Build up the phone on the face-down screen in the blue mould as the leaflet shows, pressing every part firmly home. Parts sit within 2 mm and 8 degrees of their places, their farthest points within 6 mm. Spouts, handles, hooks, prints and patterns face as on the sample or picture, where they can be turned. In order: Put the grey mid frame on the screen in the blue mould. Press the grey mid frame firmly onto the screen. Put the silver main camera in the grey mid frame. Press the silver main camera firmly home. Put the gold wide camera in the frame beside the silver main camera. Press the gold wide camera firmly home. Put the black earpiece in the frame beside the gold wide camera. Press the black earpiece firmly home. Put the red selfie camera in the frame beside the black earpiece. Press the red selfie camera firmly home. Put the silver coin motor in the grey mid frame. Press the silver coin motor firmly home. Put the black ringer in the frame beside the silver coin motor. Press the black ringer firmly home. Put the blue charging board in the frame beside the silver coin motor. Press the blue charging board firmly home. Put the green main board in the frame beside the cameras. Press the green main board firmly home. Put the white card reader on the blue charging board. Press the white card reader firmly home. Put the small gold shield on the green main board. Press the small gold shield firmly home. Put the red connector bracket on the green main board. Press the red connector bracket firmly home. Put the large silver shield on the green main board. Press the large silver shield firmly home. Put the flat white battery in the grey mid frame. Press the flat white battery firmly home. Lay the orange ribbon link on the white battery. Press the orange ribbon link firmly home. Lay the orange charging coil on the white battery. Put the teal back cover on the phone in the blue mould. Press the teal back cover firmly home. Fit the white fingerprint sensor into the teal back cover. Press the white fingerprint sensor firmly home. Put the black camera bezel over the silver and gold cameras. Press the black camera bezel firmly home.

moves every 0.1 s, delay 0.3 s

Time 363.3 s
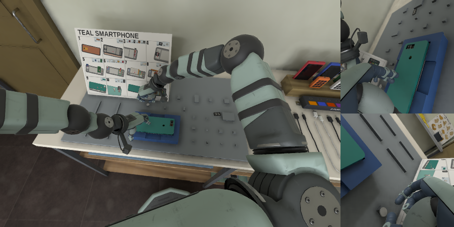C557 R472648360500600500401500510008t514525590i515554592m506537562r492534555e542556324 L472635317502600502439503420081t512508604i520413605m505413606r492466556e416533274 E482557

R500484499 L518501513510500493500
R500491499 L515503511508500494500
L511504508506500496500
L506502504
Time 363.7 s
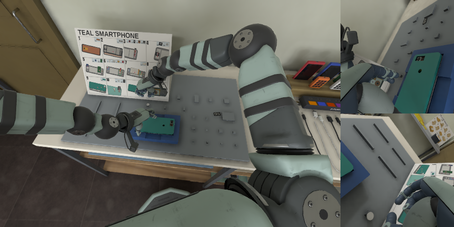C557 R472638360500600500401500511008t514525590i515554592m506537562r492534555e544550323 L479634323511598514441518422081t512508604i520413605m505413606r492466556e415538277 E482557

hold
hold
L500500498
hold
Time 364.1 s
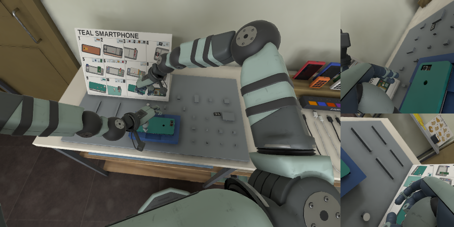C557 R472636360500600500401500511008t514525590i515554592m506537562r492534555e545549322 L484635327517596523442528424081t512508604i520413605m505413606r492466556e415544280 E482557

hold
Lt505498501i500497499m500499500
Lt527483501i500491496m500492499r500501505
Lt546458492i501478488m500481496r498493528
Lt544436475i502473481m499469488r496458544
Lt516427462i502476481m498472486r492421526
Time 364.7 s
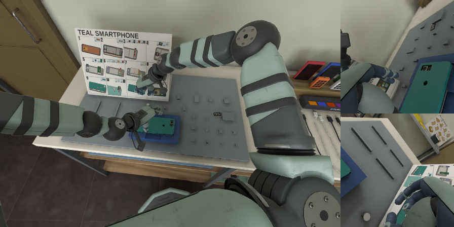C557 R472636360500600500401500511008t514525590i515554592m506537562r492534555e545549323 L484635327517596523442528424081t513508604i520412605m505413606r492466556e415544281 E482557

Lt489442466i502485485m499480485r495421497
Li501493493
Lt490490494i499500500m500497497
Lt496504504i494519515m499513510r501504502
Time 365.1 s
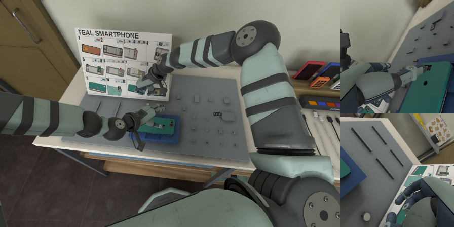C557 R472636360500600500401500510008t514525590i515554592m506537562r492534555e545549323 L484635327517596523442528424049t567446582i522387589m504382596r487427602e415544281 E482557

Lt495516510i491546524m499558517r502541517
Lt486528510i494566518m501584490r505576500
Lt476535502i498559505m502569465r506573468
Lt475533496m503532463r505542459
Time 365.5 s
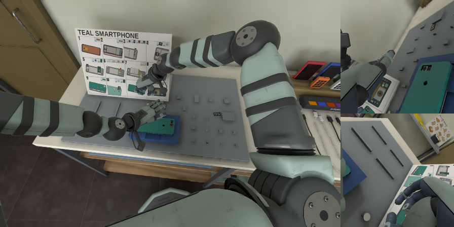C557 R472636360500600500401500510008t514525590i515554592m506537562r492534555e545549323 L484635327517596523442528424022t550416565i520386589m504376591r485382585e415544281 E482557

Lt484521495i501515497
Lt491510496i500503499m500502494
Li500502500m500500495r500501495
L500505499t498502498r500500496
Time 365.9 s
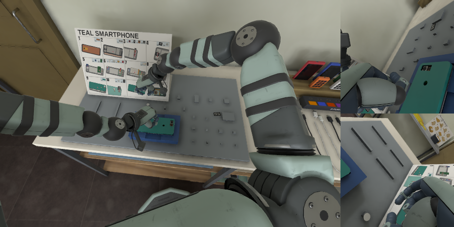C557 R472636360500600500401500510008t514525590i515554592m506537562r492534555e545549323 L484635327517596523442528424000t528451572i514455606m505462571r491465567e415544281 E482557

L500514499501500499500
L500517500t499501499
L499513500
L500508499
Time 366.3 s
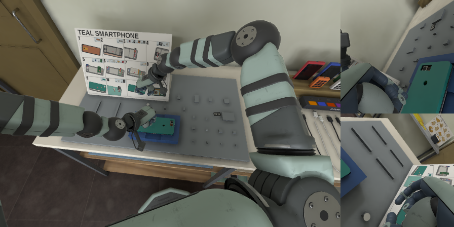C557 R472636360500600500401500510008t514525590i515554592m506537562r492534555e545549323 L484636327517596523442528424000t519462568i514459605m505463563r492466557e415545281 E482557

L501507498
L500507498
L499509498
L499512498499501501500i500501500
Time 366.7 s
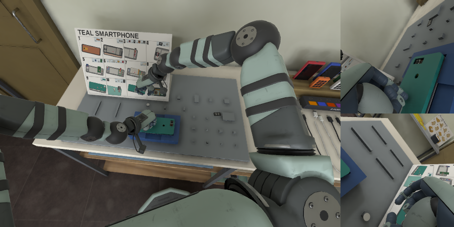C557 R472636360500600500401500510008t514525590i515554592m506537562r492534555e545549322 L484642327518596523442529424000t518463567i514460605m505463562r492466556e415550283 E482557

L499514498
L499515497i500499500
L499517497i500499500
Li500499500
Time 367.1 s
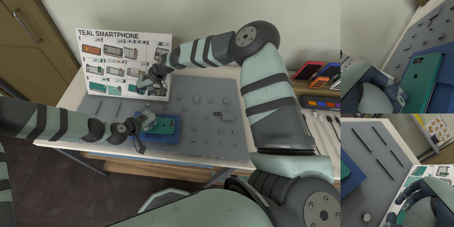C557 R472636361500600500401500511008t514525590i515554592m506537562r492534555e545549324 L484643329519595524443531424000t518463567i515460604m505463562r492466556e415552284 E482557

Li500500501
hold
Li500499500
Li500498501
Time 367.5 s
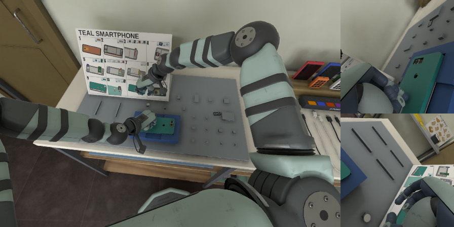C557 R472636361500600500401500510008t514525590i515554592m506537562r492534555e544549324 L484643329520595525443532425000t518463567i515462604m505463562r492466556e415553285 E482557

L499519496i499497501
L499521496
Li500498501
L499521497i500499500
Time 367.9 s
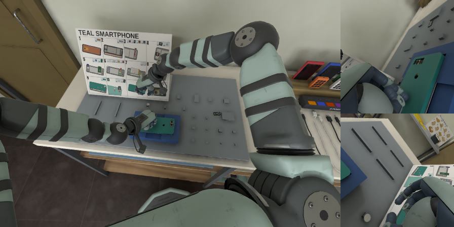C557 R472636361500600500401500510008t514525590i515554592m506537562r492534555e544550324 L484643329520595525443532425000t518463567i515461604m505463562r492466556e414553285 E482557

Li500499501
Li500497501
hold
L499518496
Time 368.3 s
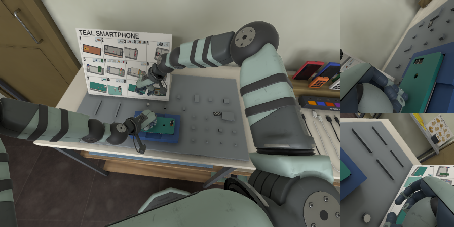C557 R472636361500600500401500510008t514525590i515554592m506537562r492534555e545550325 L484643330521594526443533425000t518463567i515461604m505463562r492466556e415553285 E482557

L499511496
L500505498i499498501
L501499499
L500495499
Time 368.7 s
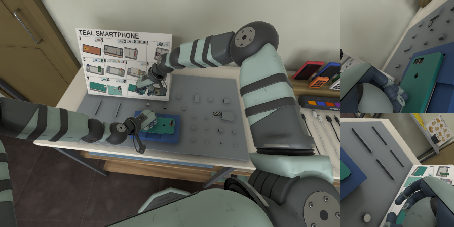C557 R472636361500600500401500510008t514525590i515554592m506537562r492534555e544550324 L484643329520595525443532425000t518463567i515460605m505463562r492466556e415553285 E482557

L500490499
L498489500i500499500
L495492502i500500501
L494496503
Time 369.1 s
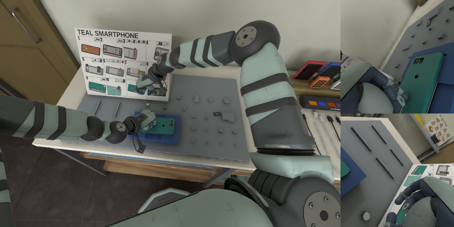C557 R472636360500600500401500511008t514525590i515554592m506537562r492534555e544549322 L483641328518596523442529424000t518463567i514460605m505463562r492466556e415550283 E482557

hold
Li500501500
Li500502500
Li500501500
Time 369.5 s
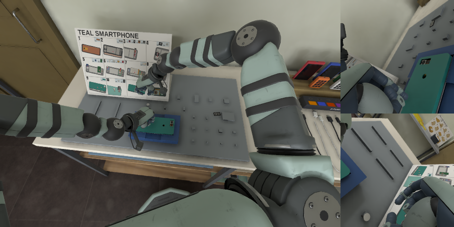C557 R472636360500600500401500511008t514525590i515554592m506537562r492534555e545549323 L482639329518596523442529424000t518463567i515460604m505463562r492466556e414547282 E482557

Li500499500
R500501499
R500507499
R500515499
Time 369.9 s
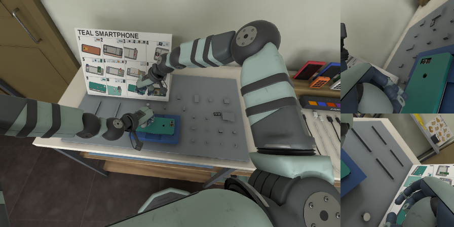C557 R472636360500600500401500510008t514525590i515554592m506537562r492534555e545549323 L482639329518596523442529424000t518463567i515460604m505463562r492466556e414547281 E482557

R501524499 Li500499501
R501528499
R500527498
R500521499 Li500499500
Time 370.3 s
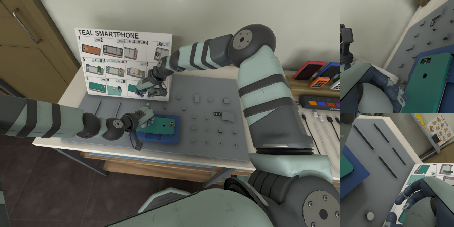C557 R472640360500600500401500510008t514525590i515554592m506537562r492534555e544551323 L482639329518596523442529424000t518463567i515462604m505463562r492466556e414547281 E482557

R500511499
hold
hold
hold
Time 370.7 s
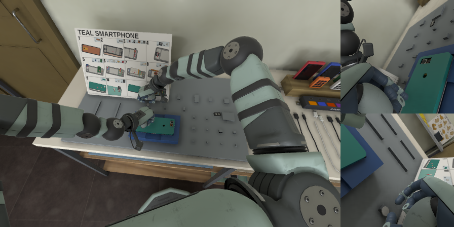C557 R472651360500600500401500510008t514525590i515554592m506537562r492534555e542558325 L482639329518596523442529424000t518463567i515461604m505463562r492466556e414547281 E482557

R501501498
R501504497500500501500
R501505497
R501503498
R501502499
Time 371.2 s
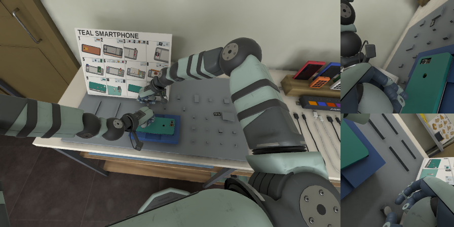C557 R472652360500600500401500510008t514525590i515554592m506537562r492534555e542559325 L482639329518596523442529424000t518463567i515460604m505463562r492466556e414547281 E482557

R501502499
hold
hold
hold
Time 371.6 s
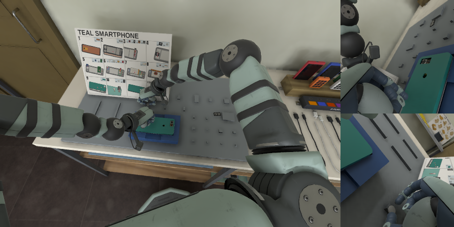C557 R472653360499600500401499510008t514525590i515554592m506537562r492534555e542560325 L482639329518596523442529424000t518463567i515460604m505463562r492466556e414547281 E482557

Rt500503500i500497500
Rt500504500i500495500
Rt500504500
Ri501495500
Ri501495500
Rt500499499i500498499
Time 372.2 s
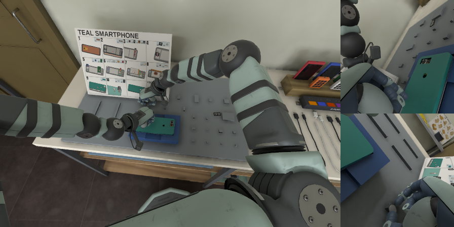C557 R472654360499600500401499510004t514527590i515551592m506537562r492534555e542561325 L482639329518596523442529424000t518463567i515460604m505463562r492466556e414547281 E482557

Rt501502498i501497497m500500498r500500498
Rm500500497
Rt501506498i501496498r500500497
Rm500500497
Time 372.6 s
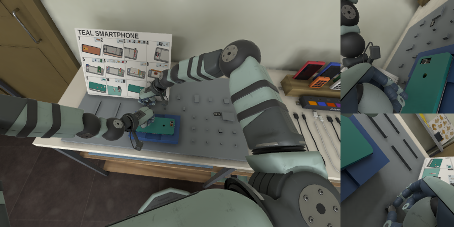C557 R472653360499600500401499510003t514527591i515548592m506537562r492534555e542561325 L482639329518596523442529424000t518463567i515460604m505463562r492466556e414547281 E482557

Rt500505498r500500498
Ri500495498m500500497r500500498
hold
R500497499m500500498r500500498 L499497497500500501500
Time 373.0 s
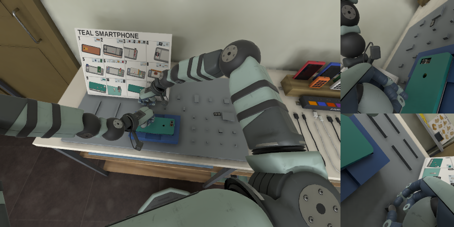C557 R472654360499600500401499510003t515527591i516549592m506537558r492534552e542561325 L482639329518596523442529424000t518463567i515460604m505463562r492466556e414547281 E482557

R500493498 L497491495499501502500e497492495
R502487495 L493487488497502503500
R505482490m500501499r500501499 L487486480495503504500
R511480481 L480489472493504506500
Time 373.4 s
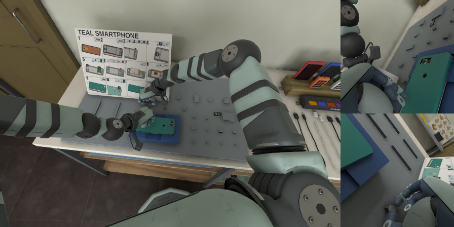C557 R472653360499600500401499510003t514527590i515549592m506537556r492534550e542560325 L482638329518596523442529424000t518463567i515460604m505463562r492466556e414547281 E482557

R519481469 L476492466491505508500
R525484461e530478493 L476496464490506508500
R528489456r499501499 L479500468491505507500
R528495456 L483503476494504505500
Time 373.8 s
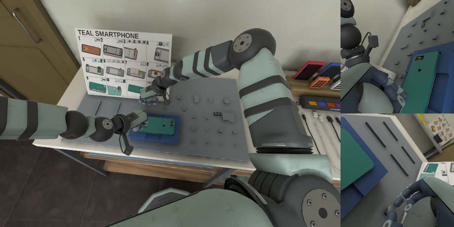C557 R476646354499600500401499511003t514527590i515549592m506538554r492535549e546554324 L474633319511598514436518426000t518463567i515460604m505463562r492466556e411538275 E482557

R526500458499500500500 L488505484496502504500
R520503466 L493505490497501502500
R514507476
R509507486
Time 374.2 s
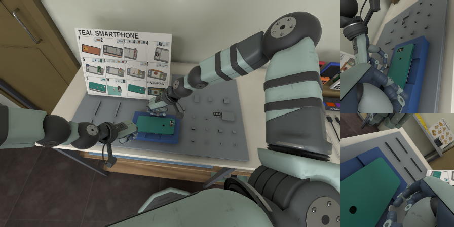C557 R487642336499600500401499511003t514527590i515549592m506538554r491536548e559544321 L465634307502600503430504429000t518463567i515460604m505463562r492466556e408531268 E482557

R504504493
hold
hold
hold
